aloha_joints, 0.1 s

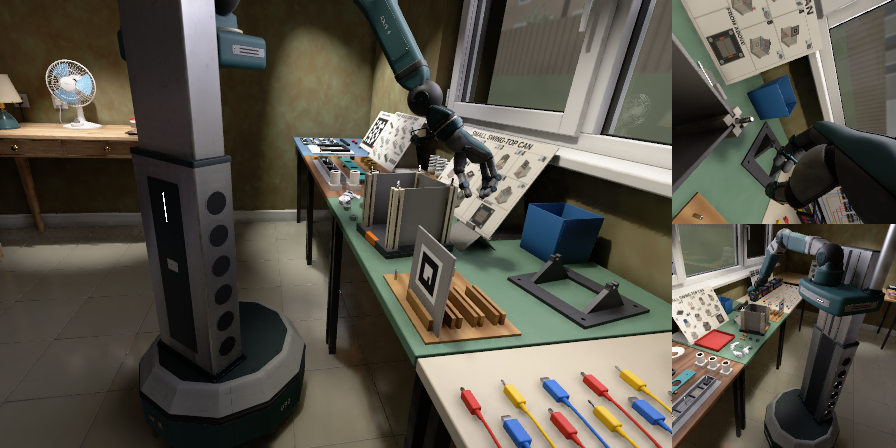R joints 82 77 69 -12 -43, 144 -708 891, -37 -33 -87, 66 -75 0, 23, tips 15 28 125, 24 66 125, 7 66 125. Torso joints 829. Base. Camera -668 -848 1095, 79 49 -36, 54 -84 5
[1.437, 1.345, 1.202, -0.210, -0.759, 0.24, 0.015, 0.028, 0.125, 0.024, 0.066, 0.125, 0.007, 0.066, 0.125, 0.829, 0.000, 0.000, 0.000]

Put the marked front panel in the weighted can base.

[1.436, 1.345, 1.202, -0.210, -0.758, 0.24, 0.015, 0.028, 0.125, 0.024, 0.066, 0.126, 0.007, 0.066, 0.125, 0.829, -0.058, 0.000, 0.008]
